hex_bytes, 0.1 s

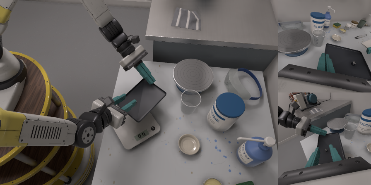R -65 688 382, 46 56 69, 83 0 -56, 36. L 26 735 503, 60 58 -55, -68 0 -74, 2. Camera 847, -3 86 52, 100 3 0

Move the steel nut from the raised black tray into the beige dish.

800800800800800800AC180780E804800800800FFF
